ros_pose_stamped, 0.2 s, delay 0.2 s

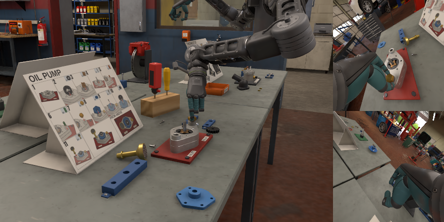R 441 -418 388, 1 -1 -100, 100 2 1, 13, tips 17 27 107, 17 67 108, 6 43 74, -10 41 66. L 369 427 86, 1 0 -100, 0 -100 0, 15, tips 15 -26 124, 15 -68 125, 6 -44 74, -10 -40 66. Base. Camera 397 1468 417, 6 -96 -29, -100 -6 1
right_pose: {position: {x: 0.4410, y: -0.4176, z: 0.3882}, orientation: {x: 0.701, y: 0.713, z: 0.000, w: 0.004}}
right_gripper: {position: 0.0125}
right_thumb: {thumb_x: 0.0172, thumb_y: 0.0274, thumb_z: 0.1066}
right_index: {index_x: 0.0173, index_y: 0.0665, index_z: 0.1077}
right_middle: {middle_x: 0.0064, middle_y: 0.0433, middle_z: 0.0743}
right_ring: {ring_x: -0.0099, ring_y: 0.0405, ring_z: 0.0659}
left_pose: {position: {x: 0.3687, y: 0.4269, z: 0.0856}, orientation: {x: -1.000, y: -0.001, z: -0.005, w: 0.002}}
left_gripper: {position: 0.0148}
left_thumb: {thumb_x: 0.0147, thumb_y: -0.0261, thumb_z: 0.1242}
left_index: {index_x: 0.0147, index_y: -0.0682, index_z: 0.1255}
left_middle: {middle_x: 0.0062, middle_y: -0.0436, middle_z: 0.0742}
left_ring: {ring_x: -0.0097, ring_y: -0.0405, ring_z: 0.0662}
base: {forward: 0.0000, left: 0.0000, turn_left: 0.000}

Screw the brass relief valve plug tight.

right_pose: {position: {x: 0.4407, y: -0.4174, z: 0.3879}, orientation: {x: 0.701, y: 0.713, z: 0.000, w: 0.004}}
left_pose: {position: {x: 0.3682, y: 0.4272, z: 0.0855}, orientation: {x: -1.000, y: 0.000, z: -0.004, w: 0.002}}
left_gripper: {position: 0.0078}
left_thumb: {thumb_x: 0.0153, thumb_y: -0.0328, thumb_z: 0.1229}
left_index: {index_x: 0.0155, index_y: -0.0619, index_z: 0.1241}
left_middle: {middle_x: 0.0061, middle_y: -0.0438, middle_z: 0.0734}
left_ring: {ring_x: -0.0097, ring_y: -0.0405, ring_z: 0.0652}
